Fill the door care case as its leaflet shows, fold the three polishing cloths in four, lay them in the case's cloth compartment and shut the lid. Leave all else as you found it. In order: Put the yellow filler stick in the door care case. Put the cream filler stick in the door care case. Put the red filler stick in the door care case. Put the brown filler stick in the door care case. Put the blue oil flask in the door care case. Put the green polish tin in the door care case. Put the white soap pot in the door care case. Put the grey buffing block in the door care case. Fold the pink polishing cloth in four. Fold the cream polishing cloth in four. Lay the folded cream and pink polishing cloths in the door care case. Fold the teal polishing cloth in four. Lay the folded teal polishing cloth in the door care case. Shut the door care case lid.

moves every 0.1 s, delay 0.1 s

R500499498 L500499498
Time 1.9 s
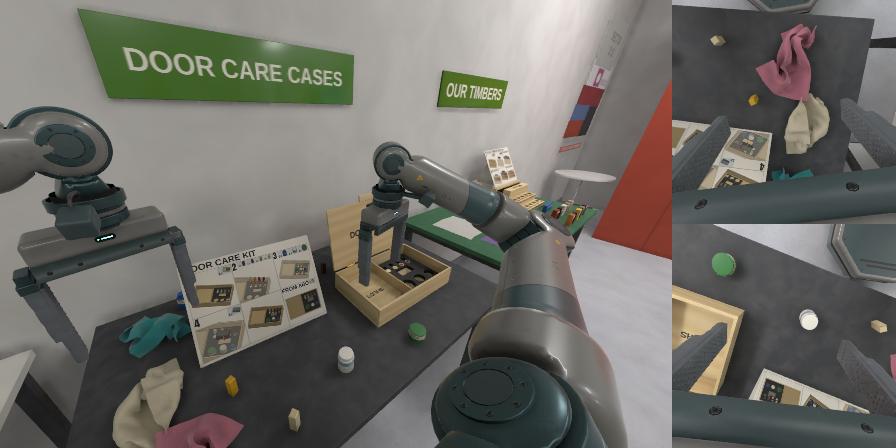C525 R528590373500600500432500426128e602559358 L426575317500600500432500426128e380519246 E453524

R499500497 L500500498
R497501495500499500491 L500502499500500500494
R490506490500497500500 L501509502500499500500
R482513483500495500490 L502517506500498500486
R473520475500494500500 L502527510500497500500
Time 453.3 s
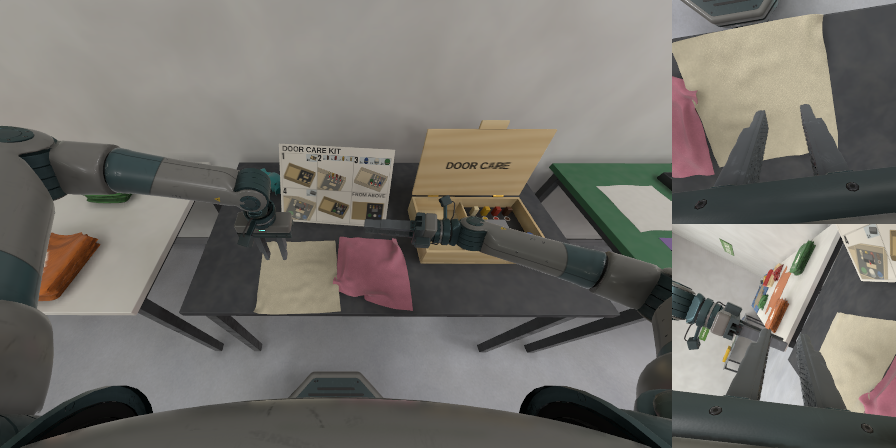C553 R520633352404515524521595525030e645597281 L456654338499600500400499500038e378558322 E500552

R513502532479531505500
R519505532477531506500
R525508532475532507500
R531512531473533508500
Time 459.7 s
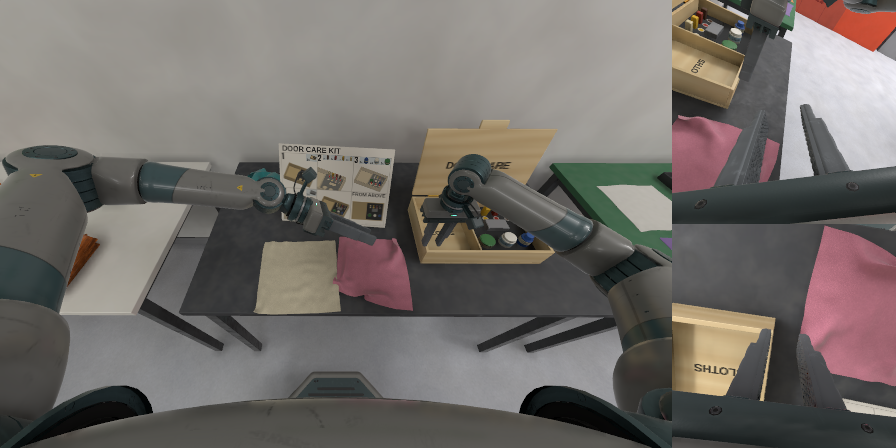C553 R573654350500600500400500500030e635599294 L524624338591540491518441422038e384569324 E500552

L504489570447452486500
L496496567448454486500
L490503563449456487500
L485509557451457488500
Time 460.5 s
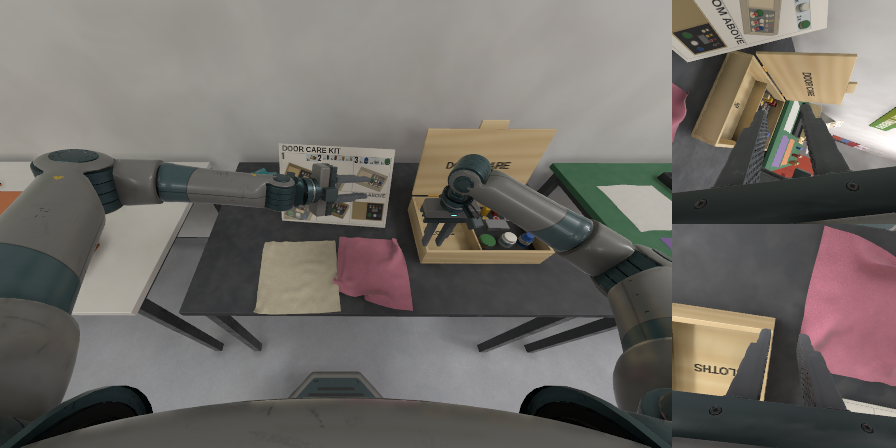C553 R573654350500600500400500500030e635599294 L521624381580538547509416553038e390571327 E500552

L468534519458460492500e512495507
L467536510460460494500e513492508
L466537502461461495500e514493508
L466536494463462497500e512493507
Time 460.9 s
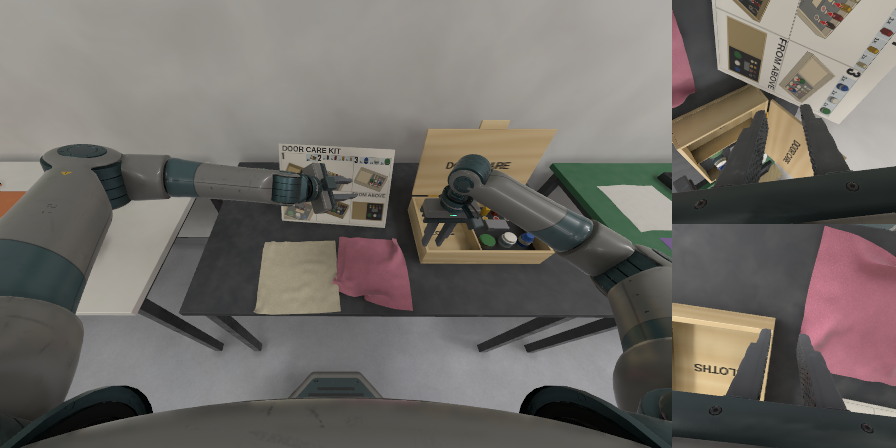C553 R573654350500600500400500500030e635599294 L511635389559557556468453582038e393570329 E500552

L467534487465463498500e513494507
L468530480468464500500e512492507
L470527475470466501500e511494506
L471524470472468503500e512495506
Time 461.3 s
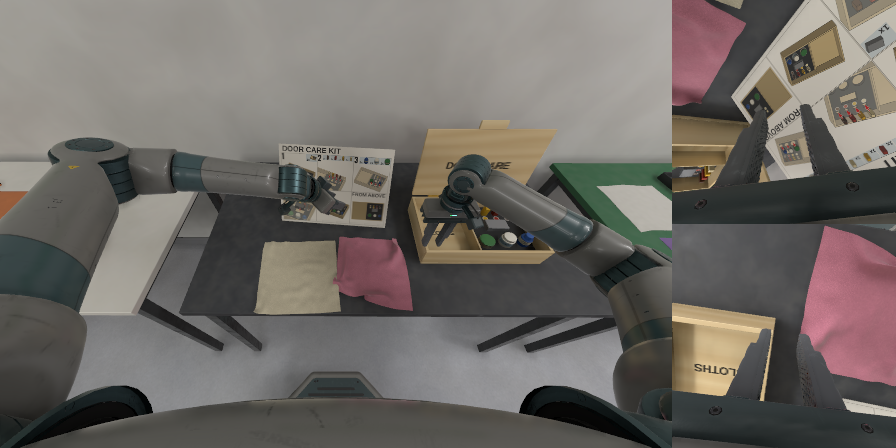C553 R573654350500600500400500500030e635599294 L500647386538578549431488572038e397568331 E500552

L474520467473470504500e510496505
L476516466475473504500e510495505
L479512466478475505500e510495505
L481508467480477506500e509497504
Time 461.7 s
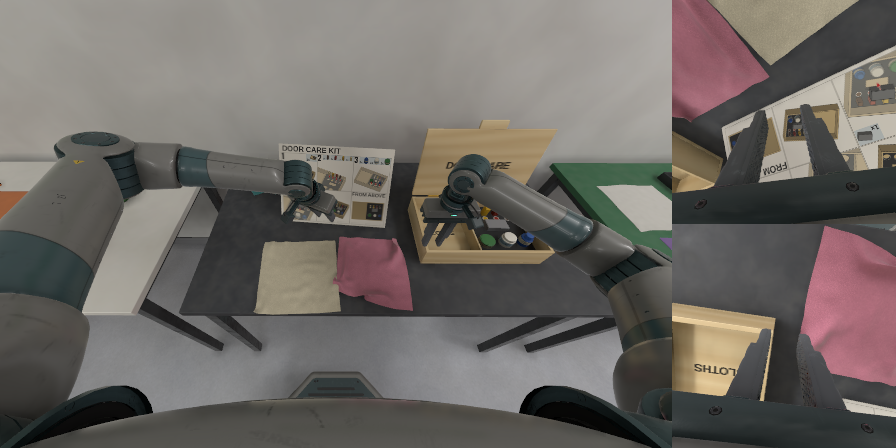C553 R573654350500600500400500500030e635599294 L491655376520593532410505543038e399567332 E500552

L483505468482479506500e509497504
L485503470484482506500e507498503
L487502472486485505500e507498503
L489500475488487505500
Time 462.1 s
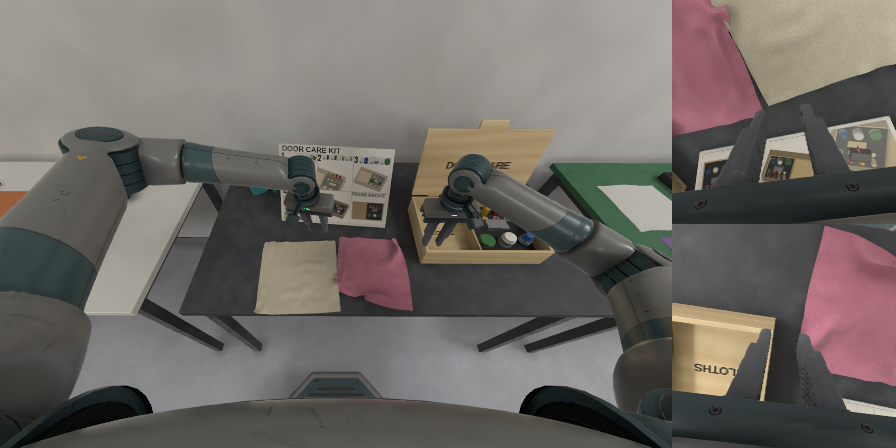C553 R573654350500600500400500500030e635599294 L485658365508599515402505518038e402565333 E500552

L491499479490489504500
L493498483493492504500
L494499488495494503500
L496499492
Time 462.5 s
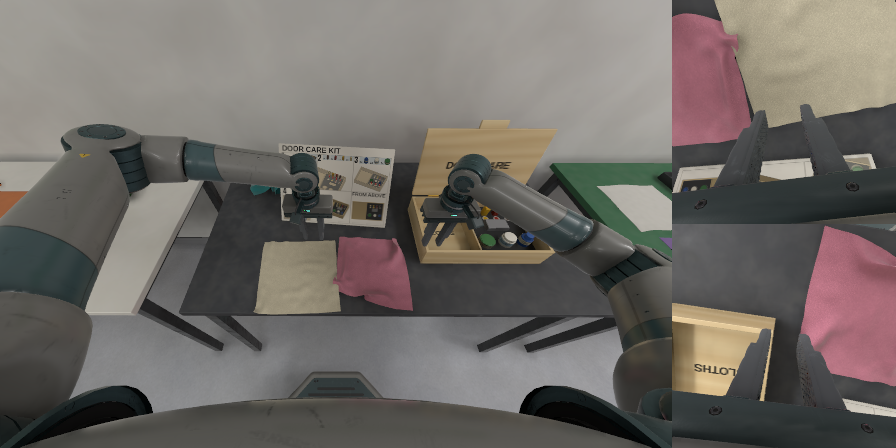C553 R573654350500600500400500500030e635599294 L482658358502600503400501503038e403565334 E500552

L498499496498498501500
hold
hold
hold
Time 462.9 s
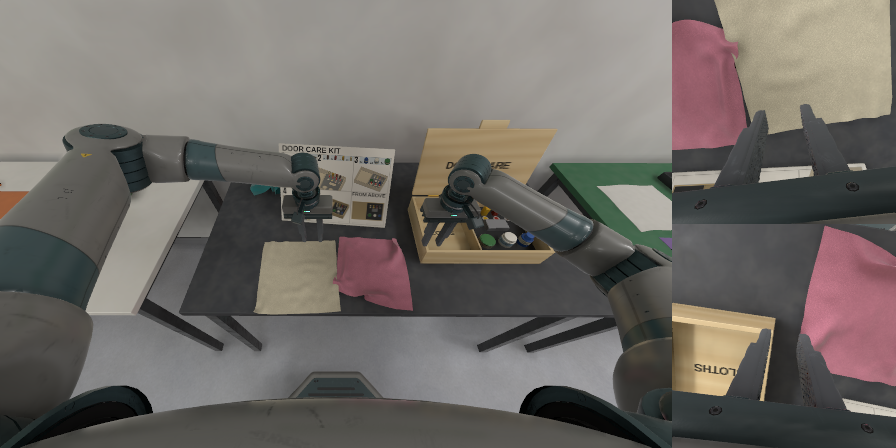C553 R573654350500600500400500500030e635599294 L481658356500600500400500500038e403565334 E500552

R498500501 L501501501
R496501504500501500500 L505504504500501500500
R490506512 L514510511500502500500
R484511520500502500503 L524517518500503500503
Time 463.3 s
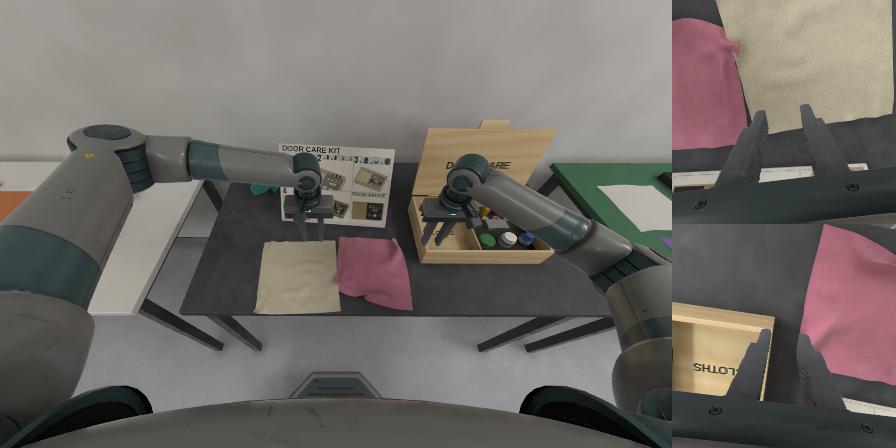C553 R572654351500600500400500500030e634599294 L482658357500600500400500500038e404565334 E500552

R477516529500503500500 L533523526500503499500
R474520534501503500500 L538526530501504499500e550520509
R474523536501503500500 L540528532501504500500e555520507
R476527536 L540528532501504500500e557522504
